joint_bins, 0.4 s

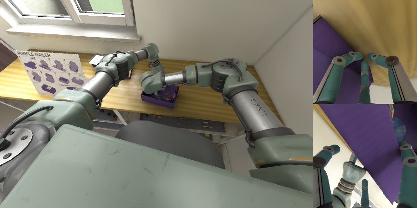R joints 83 -8 -109 90 71 -104 25, 549 117 153, 71 -4 -71, -31 88 -36, 131, tips 0 -69 147, 72 41 146, -60 34 147. L joints 74 13 -91 33 129 -81 -143, 650 121 59, -1 -35 -94, 100 -1 -1, 13, tips 0 15 147, 12 -8 147, -12 -7 146. Torso joints 420. Base. Head 15 59. Camera 93 19 659, 49 13 -86, 26 -97 0

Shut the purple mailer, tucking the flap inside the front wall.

129 128 132 141 148 121 136 204 128 132 128 128 128 128 139 123 128 128 128 128 128 128 128 128 26 128 128 128 129 128 128 128 128 128 128 128 128 128 128 128
